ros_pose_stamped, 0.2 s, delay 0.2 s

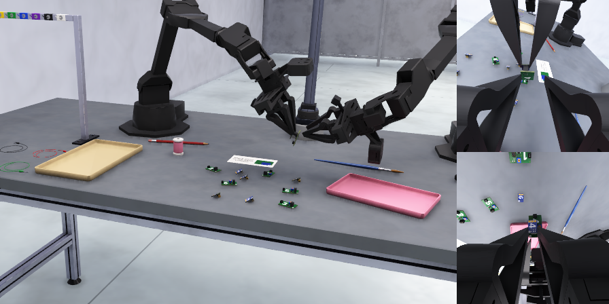R 395 -7 125, -11 52 -85, -96 15 21, 11. L 388 33 120, -25 -87 -42, -96 17 23, 31. Camera 1492 97 413, -93 -21 -30, -23 97 2
right_pose: {position: {x: 0.3950, y: -0.0074, z: 0.1251}, orientation: {x: -0.603, y: 0.749, z: 0.244, w: 0.125}}
right_gripper: {position: 0.0109}
left_pose: {position: {x: 0.3881, y: 0.0328, z: 0.1202}, orientation: {x: 0.587, y: -0.606, z: 0.265, w: 0.466}}
left_gripper: {position: 0.0309}

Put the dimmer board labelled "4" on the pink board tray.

right_pose: {position: {x: 0.3963, y: 0.0101, z: 0.1153}, orientation: {x: -0.710, y: 0.658, z: 0.185, w: 0.166}}
right_gripper: {position: 0.0009}
left_pose: {position: {x: 0.3517, y: 0.1040, z: 0.1390}, orientation: {x: 0.585, y: -0.610, z: 0.257, w: 0.468}}
